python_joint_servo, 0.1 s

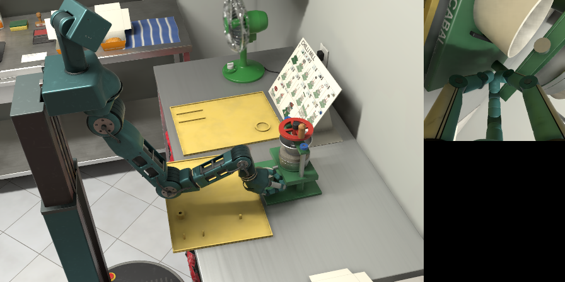R joints 9 22 97 4 -102 -13, 633 -49 56, 84 8 -54, 54 5 84, 0, tips 0 -10 152, 7 4 151, -4 2 151. Torso joints 661. Base. Camera 178 -1266 1356, 13 75 -64, 98 -20 -4
arm.servo_j([0.157, 0.389, 1.685, 0.070, -1.787, -0.226])
arm.gripper.move(0.000)
arm.move_thumb(0.000, -0.010, 0.152)
arm.move_index(0.007, 0.004, 0.151)
arm.move_middle(-0.004, 0.002, 0.151)
torso.move(0.661)
base.move(0.000, 0.000, 0.000)

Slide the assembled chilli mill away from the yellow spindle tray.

arm.servo_j([0.177, 0.455, 1.581, 0.090, -1.738, -0.261])
arm.move_thumb(0.000, -0.007, 0.150)
arm.move_index(0.005, 0.003, 0.150)
arm.move_middle(-0.004, 0.002, 0.150)
